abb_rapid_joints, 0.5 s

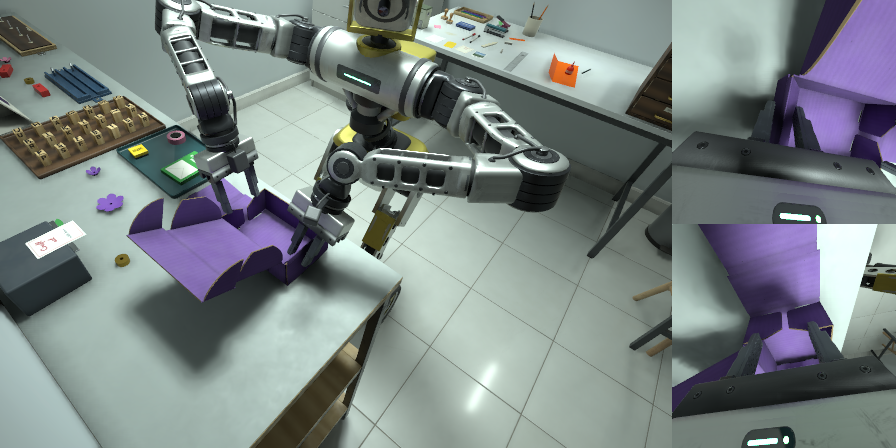R joints 107 29 -106 98 -69 67 -25, 447 -44 74, 1 27 -96, -100 4 0, 64. L joints 102 47 -104 117 -105 67 -106, 466 136 52, 39 -14 -91, -3 -99 14, 26. Torso joints 325. Base. Camera 820 420 618, -59 -36 -72, -59 80 9
T_ROB_R: MoveAbsJ [107.2,29.3,-105.9,97.6,-69.4,66.6,-24.6], vmax, fine, tool0;
T_ROB_R: g_MoveTo 64.3;
T_ROB_L: MoveAbsJ [101.8,46.6,-103.7,117.0,-105.1,66.5,-105.6], vmax, fine, tool0;
T_ROB_L: g_MoveTo 26.5;
Set_torso [325.4];
Set_base [0.0,0.0,0.0];

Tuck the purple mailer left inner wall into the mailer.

T_ROB_R: MoveAbsJ [106.3,28.8,-106.5,96.6,-69.3,66.9,-25.1], vmax, fine, tool0;
T_ROB_R: g_MoveTo 64.7;
T_ROB_L: MoveAbsJ [98.9,43.1,-109.9,123.9,-133.8,71.6,-89.6], vmax, fine, tool0;
T_ROB_L: g_MoveTo 22.5;
Set_base [0.0,0.1,0.0];
